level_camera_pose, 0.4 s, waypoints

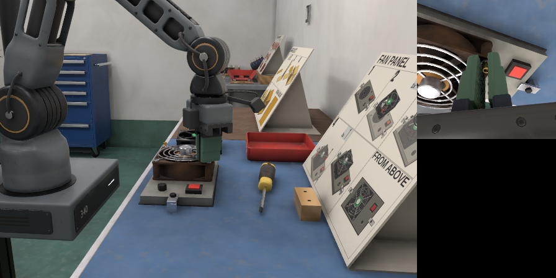R 1 216 723, 0 100 0, 45 1 -89, 8. Base. Camera 288, 0 25 97, 100 -1 0
R500554431500600500545501411008 B500500500

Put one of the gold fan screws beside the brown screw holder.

R500554431499600500572501431006
